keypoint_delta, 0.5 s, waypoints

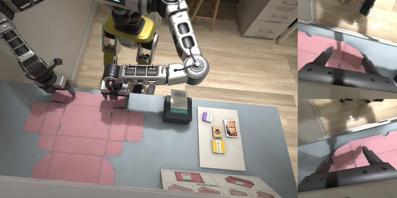R -367 730 338, 4 100 -1, 100 -4 -8, 90. L -113 729 316, -5 100 -1, 100 5 -8, 90. Base. Camera 1586, 5 92 39, 100 -5 0

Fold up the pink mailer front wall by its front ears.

R475484554594503429540448432 L533484549397502443452449438 B500500500
